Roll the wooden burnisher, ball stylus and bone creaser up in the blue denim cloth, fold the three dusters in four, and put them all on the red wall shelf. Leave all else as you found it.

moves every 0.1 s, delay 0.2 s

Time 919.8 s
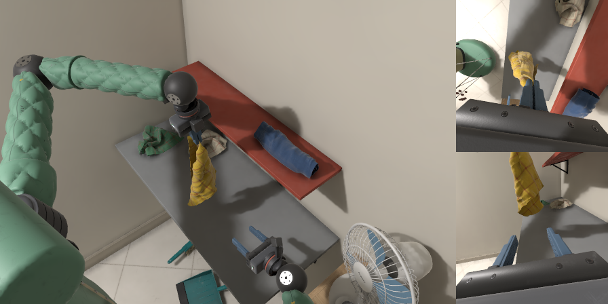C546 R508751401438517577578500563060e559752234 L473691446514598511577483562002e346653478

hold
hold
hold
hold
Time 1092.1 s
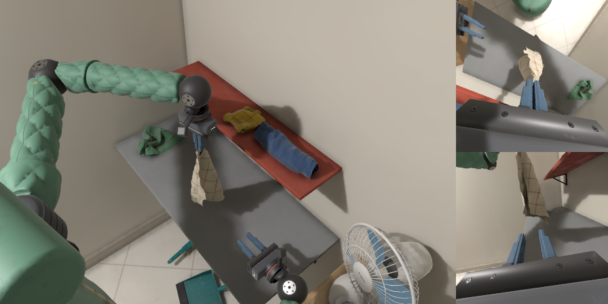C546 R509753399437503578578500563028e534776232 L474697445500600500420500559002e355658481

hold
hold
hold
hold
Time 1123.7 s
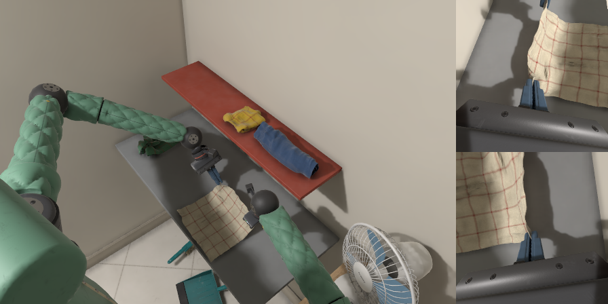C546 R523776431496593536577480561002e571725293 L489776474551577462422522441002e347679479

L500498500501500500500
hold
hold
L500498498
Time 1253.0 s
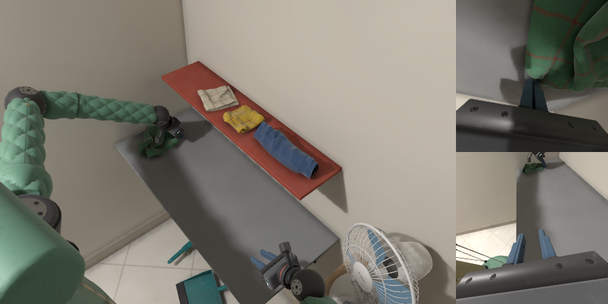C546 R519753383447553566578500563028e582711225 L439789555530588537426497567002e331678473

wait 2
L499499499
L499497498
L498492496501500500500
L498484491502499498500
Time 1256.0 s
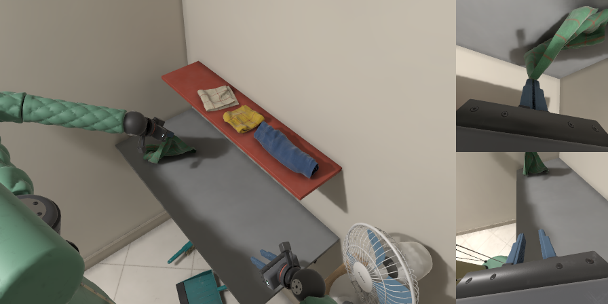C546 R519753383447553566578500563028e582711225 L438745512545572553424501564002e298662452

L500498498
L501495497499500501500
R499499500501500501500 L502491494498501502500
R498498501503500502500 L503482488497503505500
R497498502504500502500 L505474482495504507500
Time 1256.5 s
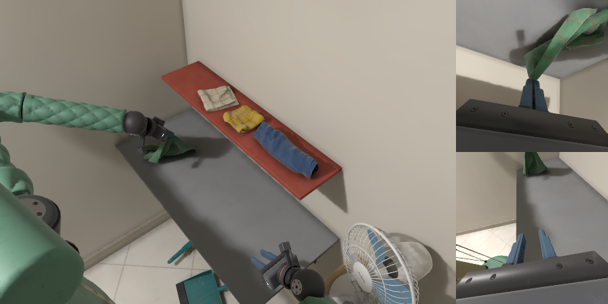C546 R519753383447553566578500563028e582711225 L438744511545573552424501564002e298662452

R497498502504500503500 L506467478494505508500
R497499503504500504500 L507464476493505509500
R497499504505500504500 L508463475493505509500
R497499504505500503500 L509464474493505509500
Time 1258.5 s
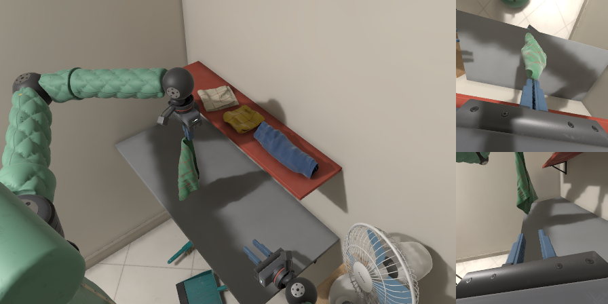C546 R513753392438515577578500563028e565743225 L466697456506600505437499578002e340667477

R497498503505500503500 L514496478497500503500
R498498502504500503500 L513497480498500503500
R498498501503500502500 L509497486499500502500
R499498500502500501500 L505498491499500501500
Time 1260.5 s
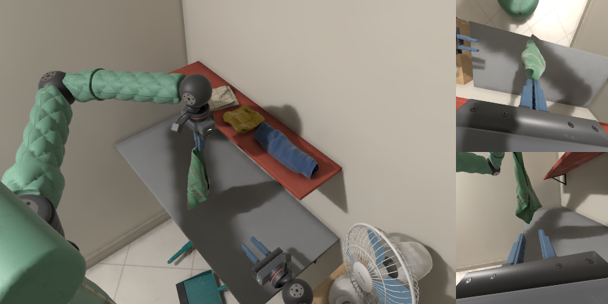C546 R512753395437504578578500563028e557754226 L474696445500600500437500578002e358669482

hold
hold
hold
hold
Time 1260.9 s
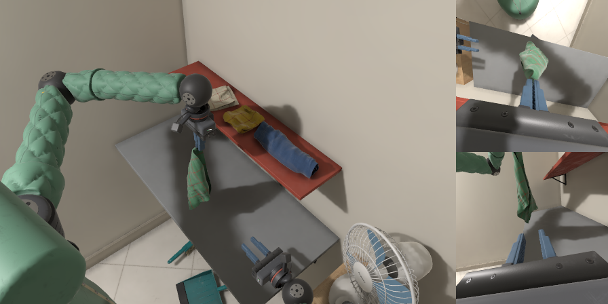C546 R512753395437504578578500563028e557754226 L474696445500600500437500578002e358669482

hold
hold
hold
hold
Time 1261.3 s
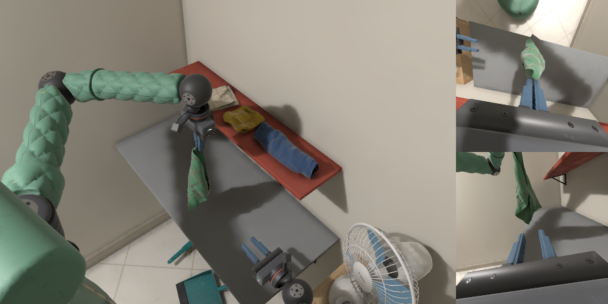C546 R512753395437504578578500563028e557754226 L474696445500600500437500578002e358669482

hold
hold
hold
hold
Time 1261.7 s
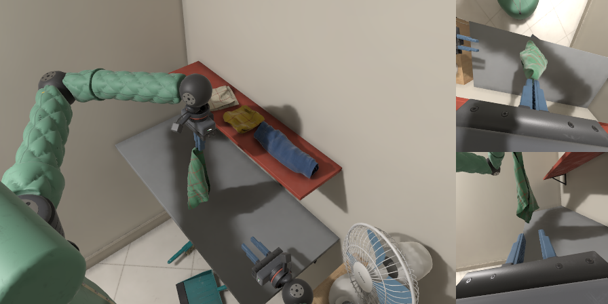C546 R512753395437504578578500563028e557754226 L474696445500600500437500578002e358669482

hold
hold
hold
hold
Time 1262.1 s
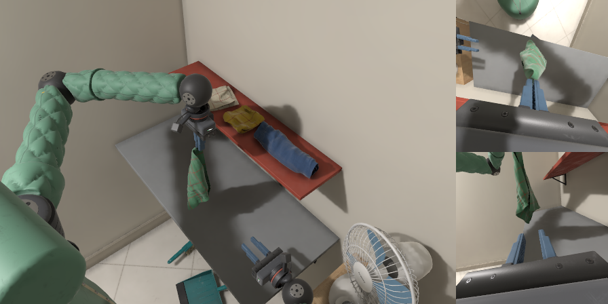C546 R512753395437504578578500563028e557754226 L474696445500600500437500578002e358669482

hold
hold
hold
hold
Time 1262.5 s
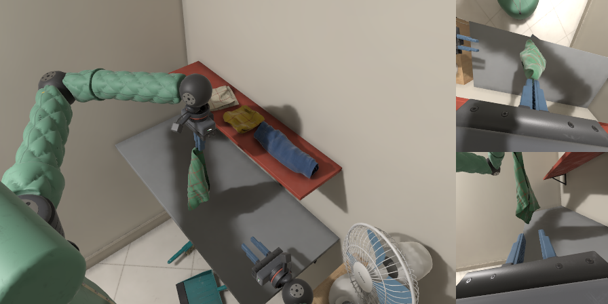C546 R512753395437504578578500563028e557754226 L474696445500600500437500578002e358669482

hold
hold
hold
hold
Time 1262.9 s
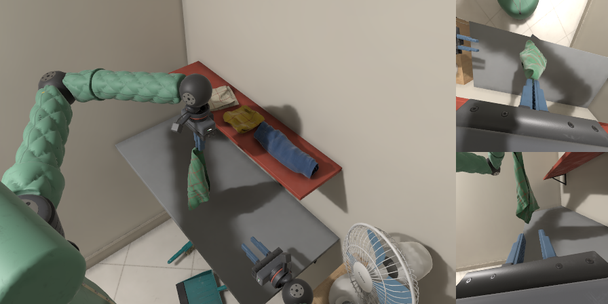C546 R512753395437504578578500563028e557754226 L474696445500600500437500578002e358669482

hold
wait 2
L501498499501500499500
L502498499502500498500
L503498501505500495500
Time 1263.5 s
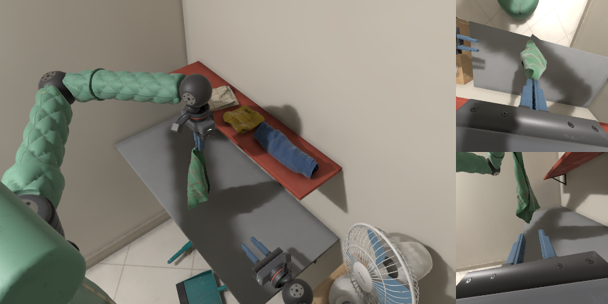C546 R512753395437504578578500563028e557754226 L474696445500600500437500578002e358669482

L505498502507500491500
L506498503508501489500
L507499503509501488500
L508499504510500488500
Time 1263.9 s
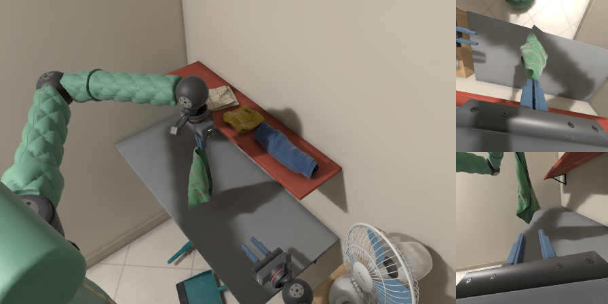C546 R512753395437504578578500563028e557754226 L476696446509599507437500578002e356669481

L509498504510500487500
L509497504510500487500
L508497503510500487500
L508497503509500488500e491499498
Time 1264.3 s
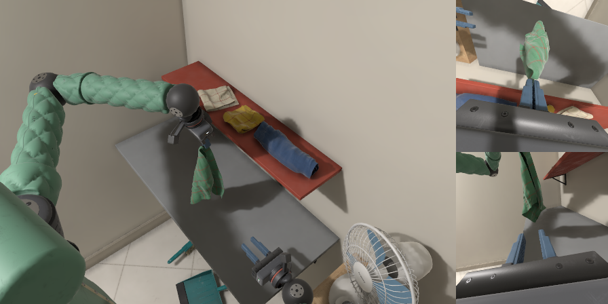C546 R512753395437504578578500563028e557754226 L480696448526594521437500578002e351669480

L507497504509500488500
L507497504510501487500
L508497503510501487500
L508497503510500488500
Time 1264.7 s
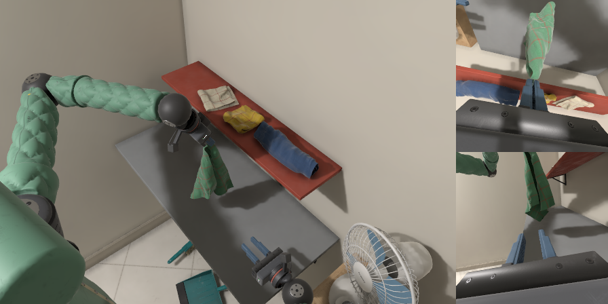C546 R512753395437504578578500563028e556754226 L483696451542584534437500578002e346669479

L508496503510500488500
L506497503509500488500
L505496502507500490500
L503497501505500493500
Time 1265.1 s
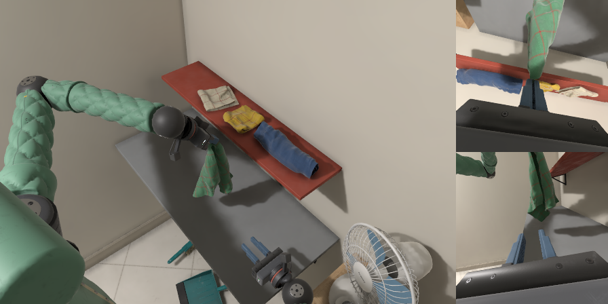C546 R512753395437504578578500563028e556754226 L486695453555570545438499578002e342671477

L502497500503500496500
L501498499502500498500
hold
hold
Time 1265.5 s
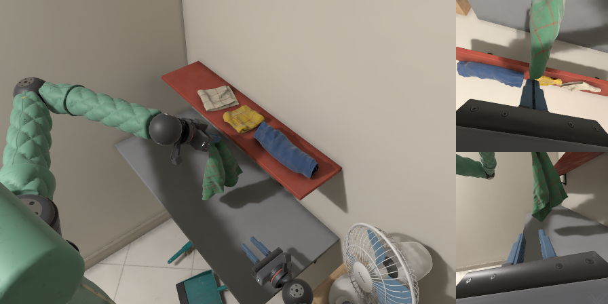C546 R512753395437504578578500563028e556754226 L488695454561562549437500578002e339672476

hold
hold
hold
hold
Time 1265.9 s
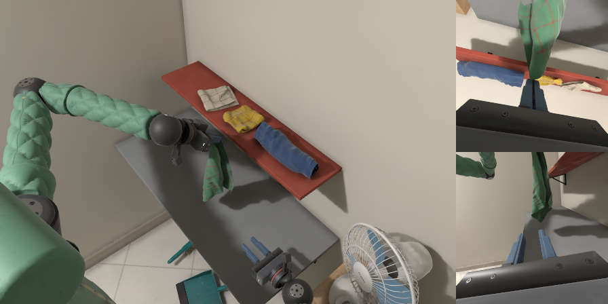C546 R512753395437504578578500563028e556754226 L488695454561562549437500578002e339672476

hold
hold
hold
hold
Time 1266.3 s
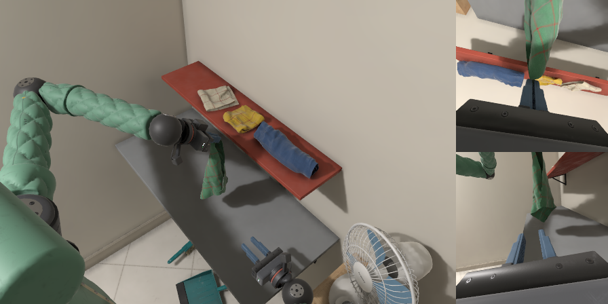C546 R512753395437504578578500563028e556754226 L488695454561562549437500578002e339672476

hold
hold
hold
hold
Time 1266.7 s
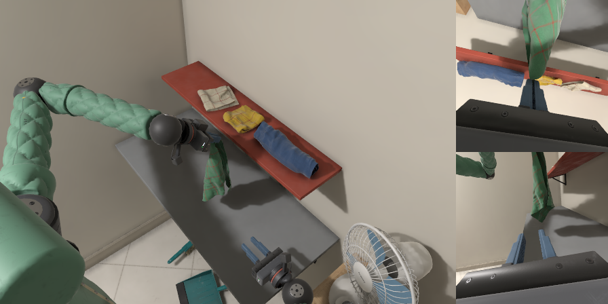C546 R512753395437504578578500563028e556754226 L488695454561562549437500578002e339672476

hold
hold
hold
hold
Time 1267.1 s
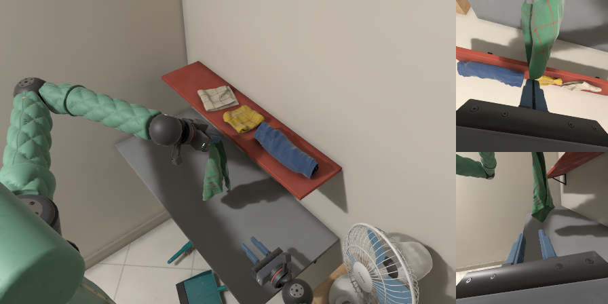C546 R512753395437504578578500563028e556754226 L488695454561562549437500578002e339672476

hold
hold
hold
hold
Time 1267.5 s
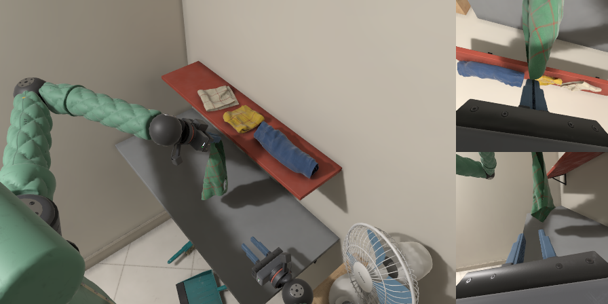C546 R512753395437504578578500563028e556754226 L488695454561562549437500578002e339672476

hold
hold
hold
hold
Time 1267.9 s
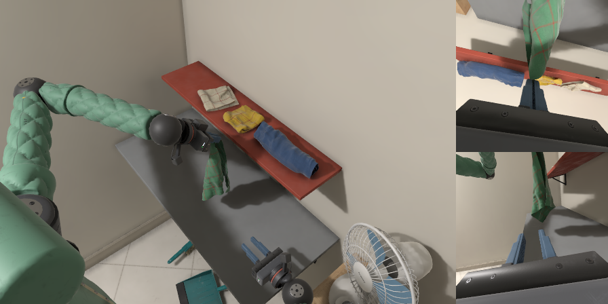C546 R512753395437504578578500563028e556754226 L488695454561562549437500578002e339672476

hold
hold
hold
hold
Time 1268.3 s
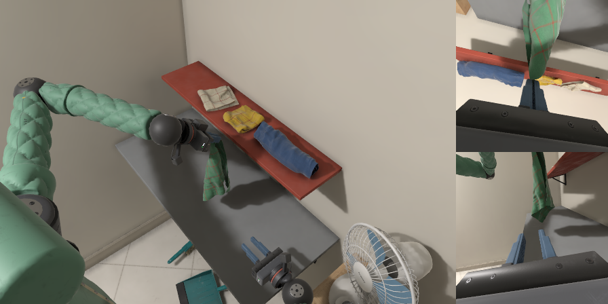C546 R512753395437504578578500563028e556754226 L488695454561562549437500578002e339672476

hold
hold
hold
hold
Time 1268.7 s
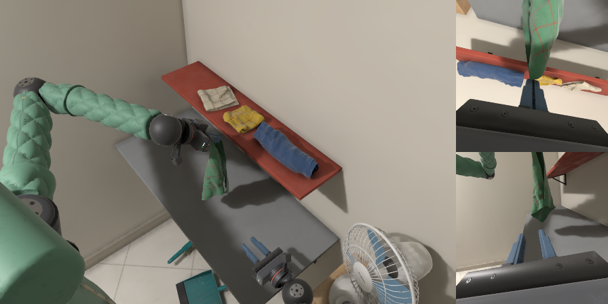C546 R512753395437504578578500563028e556754226 L488695454561562549437500578002e339672476

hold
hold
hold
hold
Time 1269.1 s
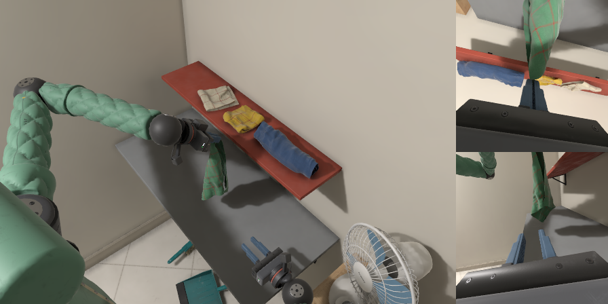C546 R512753395437504578578500563028e556754226 L488695454561562549437500578002e339672476

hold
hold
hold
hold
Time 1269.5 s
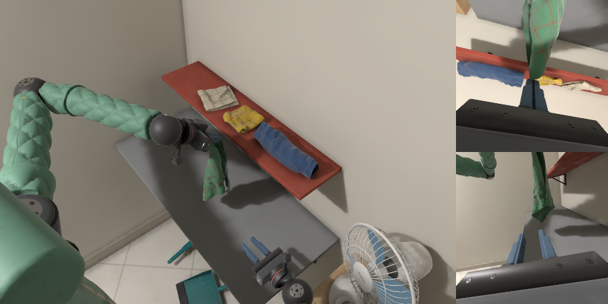C546 R512753395437504578578500563028e556754226 L488695454561562549437500578002e339672476

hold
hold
R499498500500501500500 L500498498501500500500
R497498502500503500500 L500498498502500501500
R494497506500506500500 L500498499503500503500
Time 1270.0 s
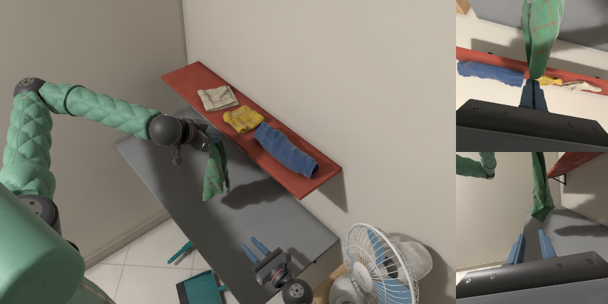C546 R512753395437504578578500563028e556754226 L488695454561562549437500578002e339672476

R491497511500510500497e507494509 L500498499504500504500
R490496515500512500500e514487513 L500498499505500505500
R489495515500513500500e521479517 L500499499506500505500
R491496512499511500500e524474518 L500499499505500505500
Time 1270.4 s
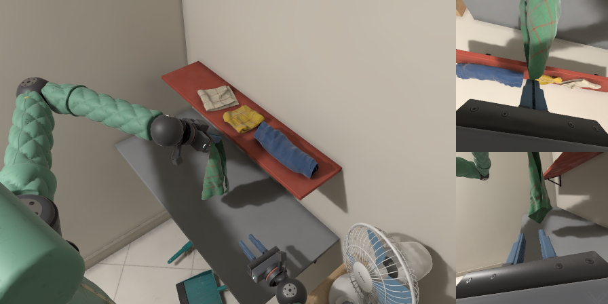C546 R509752398444504583583500556028e558753227 L488695454559562552438495578002e342672477

R493496508500508500500e525471519 L500498498504500504500
R493495507500506500500 L500497498504500503500
R493496506500506500500e531454529 L500498498504500502500
R493495509500508500500e530450536 L499498499504500503500
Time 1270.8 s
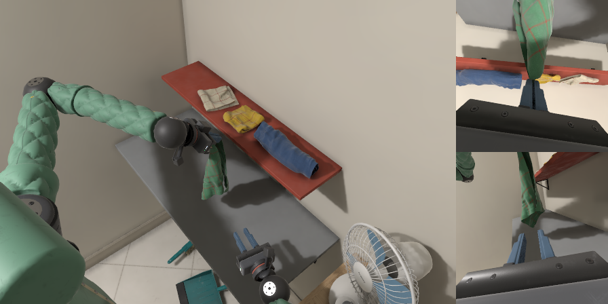C546 R506751403458504590591500542025e568742234 L488695454555562556438485577002e346673479

R491495511500510500500e523458540 L499499499505500505500
R489496513499512500500e514473541 L500499499506499505500
R489496514499513500500 L500498499506499505500
R489495515499514499500 L501497498506500506500
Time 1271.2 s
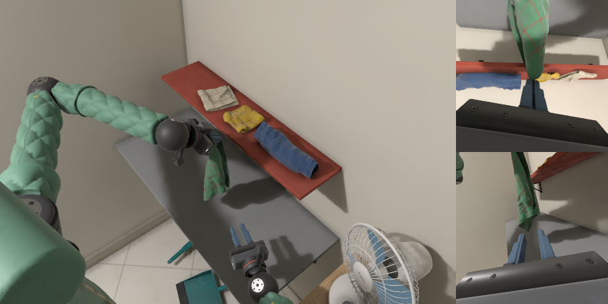C546 R503750408468503595595501532025e580722247 L488695454552561559439478576002e349673479

R489495515499514499500 L500497498506500506500
R489496513499513500500 L500498498506500506500
R489496511500512500500 L500498498506500505500
R492496509500510500500 L500498499505500504500
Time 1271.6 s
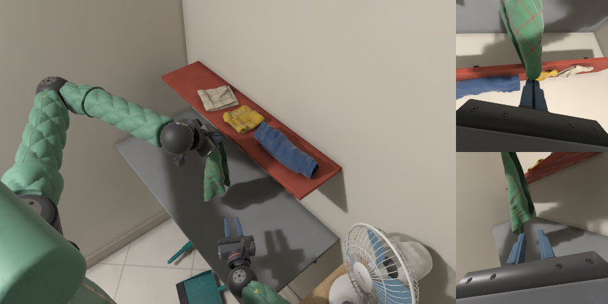C546 R498749414487505599599500513025e581717264 L488695454547560565441466574002e355674481

R495496506500506500500 L500498498503500502500
R497497502500503500500 L500498498502500501500e504498501
hold
hold
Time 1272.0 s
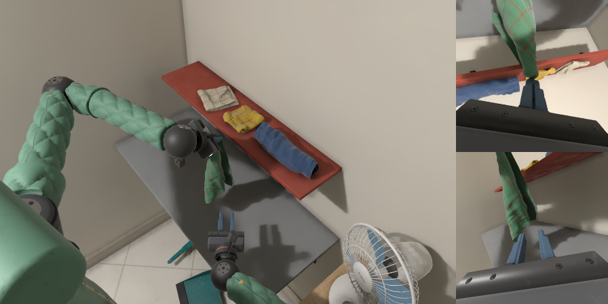C546 R495748419501506600600500499025e578720273 L488695455543559569443458571002e359674482

R500499499
hold
hold
hold
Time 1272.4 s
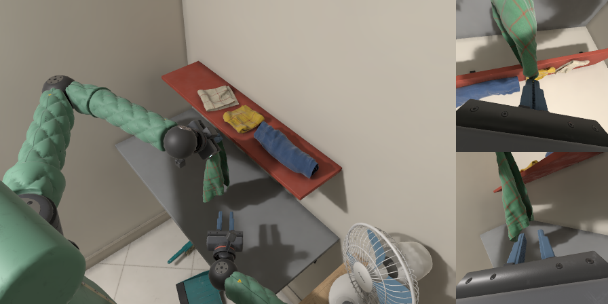C546 R495748419502505600600500498025e578720274 L488694454543558569444458571002e359673482

hold
hold
hold
hold
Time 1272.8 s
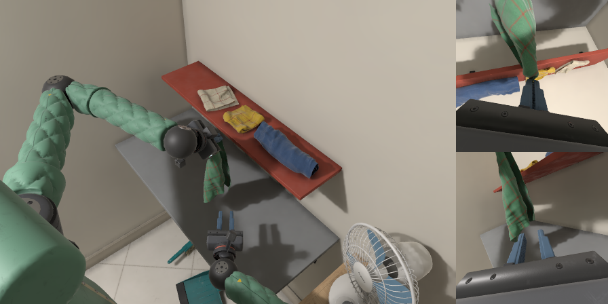C546 R495748419502505600600500498025e578720274 L488695455543558569443458571002e359673482

hold
hold
hold
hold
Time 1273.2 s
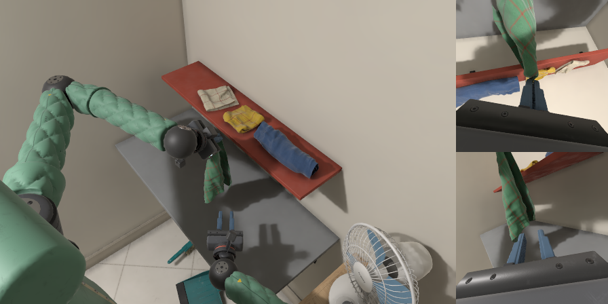C546 R495748419502505600600500498025e578720274 L488694455543558569443458571002e359673482

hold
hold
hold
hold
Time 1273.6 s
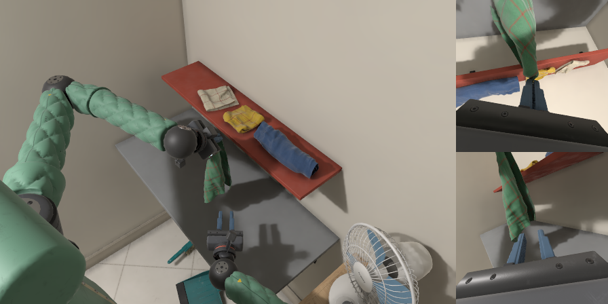C546 R495748419502505600600500498025e578720274 L488695455543558569443458571002e359673482

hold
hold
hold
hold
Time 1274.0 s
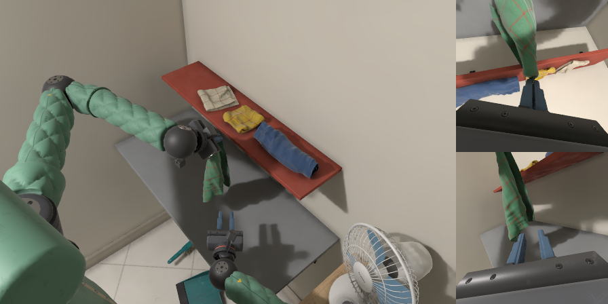C546 R495748419502505600600500498025e578720274 L488695455543558569443458571002e359673482

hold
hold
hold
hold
